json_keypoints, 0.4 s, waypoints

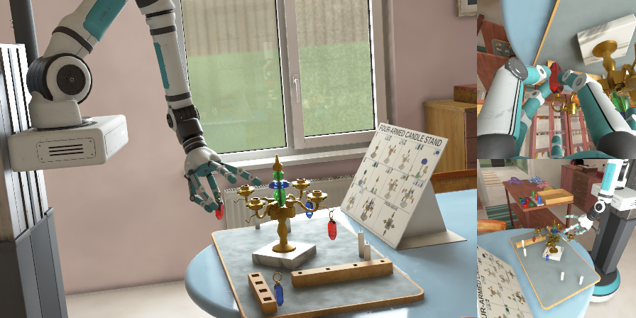R 388 109 179, 29 -43 -85, 84 -31 44, 158, tips 0 -26 146, 14 -3 150, 69 95 129, -69 95 129, -14 -4 150. Base. Camera 434 -1369 543, 1 99 -17, 100 -3 -9
{"arm": {"points": [353.3, 160.5, 281.5, 313.6, 136.6, 139.5, 463.3, 81.3, 218.6], "thumb": [0.0, -26.5, 146.3], "index": [13.9, -3.1, 149.6], "middle": [69.2, 95.2, 129.1], "ring": [-69.0, 94.7, 129.4], "little": [-13.8, -3.8, 150.2]}, "base": [0.0, 0.0, 0.000]}

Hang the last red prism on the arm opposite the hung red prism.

{"arm": {"points": [363.4, 248.1, 269.8, 322.0, 227.8, 127.7, 459.1, 150.0, 210.4], "thumb": [0.0, -26.3, 146.3], "index": [2.2, -1.5, 144.0], "middle": [68.6, 94.3, 129.7], "ring": [-68.6, 94.0, 129.9], "little": [-3.8, -3.7, 146.0]}, "base": [0.2, -0.6, 0.000]}
